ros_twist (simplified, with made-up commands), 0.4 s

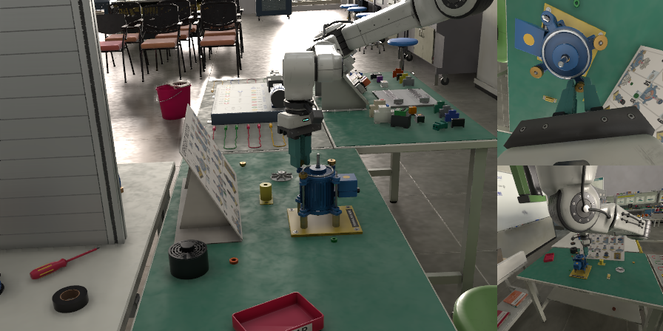R 737 105 887, 0 0 -100, 86 52 0, 18. Base. Camera 866 1382 1369, 0 -93 -36, -100 2 -5

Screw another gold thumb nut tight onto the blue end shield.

twist: {linear: {x: 0.000, y: 0.000, z: 0.000}, angular: {x: 0.00, y: 0.00, z: 0.00}}
gripper: {position: 0.033}
cmd_vel: {linear: {x: 0.000, y: 0.000}, angular: {z: 0.000}}
